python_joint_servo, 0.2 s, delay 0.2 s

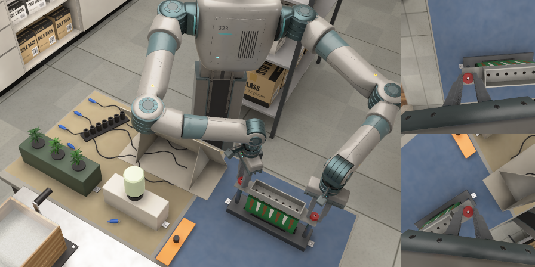R joints 80 15 -93 101 -100 86 161, 540 18 171, 0 0 -100, -96 -28 0, 29. L joints 83 36 -94 83 85 -82 -162, 689 249 172, 0 0 -100, -48 -88 0, 29. Torso joints 815. Base. Camera 1429 -275 1414, -66 9 -74, 6 100 7
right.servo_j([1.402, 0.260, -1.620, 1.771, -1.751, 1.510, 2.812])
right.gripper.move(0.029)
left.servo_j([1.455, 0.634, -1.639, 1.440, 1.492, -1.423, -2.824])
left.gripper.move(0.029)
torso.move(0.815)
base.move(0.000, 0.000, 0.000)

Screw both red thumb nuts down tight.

right.servo_j([1.402, 0.259, -1.619, 1.767, -1.749, 1.511, 2.819])
right.gripper.move(0.000)
left.servo_j([1.455, 0.634, -1.639, 1.438, 1.493, -1.423, -2.837])
left.gripper.move(0.000)
